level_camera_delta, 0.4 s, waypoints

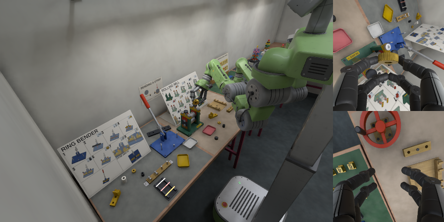R 532 733 1239, -1 100 0, -88 -1 -48, 54, tips 18 -35 147, 18 35 147, -18 35 146, -18 -34 147. L 148 610 966, -52 75 -41, -77 -62 -15, 34, tips 19 24 146, 18 -26 146, -18 -5 140, -18 6 140. Base. Camera 841, -4 58 82, 100 7 0

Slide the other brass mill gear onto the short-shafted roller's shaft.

R500500500500500500501t500499500i500501500m500500500r500500500 L533509541486531489485t499476491i501535486m500512494r500488494
